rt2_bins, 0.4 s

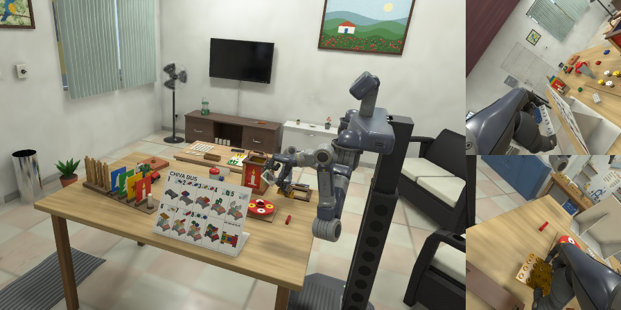R 355 -102 55, 1 -1 -100, -11 99 -1, 35, tips 15 12 112, 15 81 112, 6 44 67, -10 41 60, -21 41 54. L 347 370 363, 46 15 -88, -87 28 -41, 40, tips 14 -8 124, 15 -81 125, 6 -45 63, -10 -43 56, -22 -42 51. Base. Camera 89 1528 906, 32 -87 -37, -93 -37 6

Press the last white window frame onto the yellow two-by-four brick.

0 127 128 173 140 99 93 201 128 131 127 129 125 127 128 129 126 128 129 127 128 128 127 128 128 128 128 128 128 190 128 128 128 128 128 128 128 128 128 128 128 128 128 128 128 128 128 128
